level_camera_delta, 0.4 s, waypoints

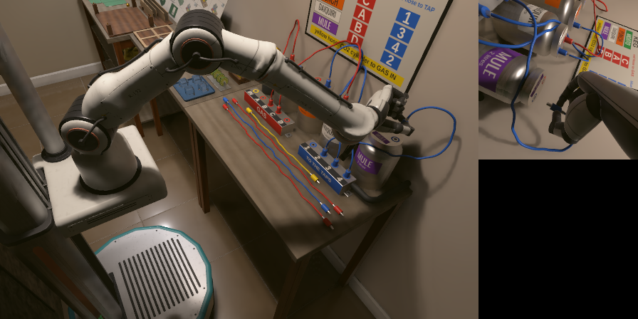R 521 589 731, 95 31 3, -4 2 100, 3, tips 26 48 154, 26 81 157, 9 64 89, -14 61 79, -31 60 72. Base. Camera 866, 2 72 69, 100 -2 0

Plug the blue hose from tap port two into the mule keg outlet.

R503532503501499496497t501506498i501493497m500500500r500501499l501500500 B500500500
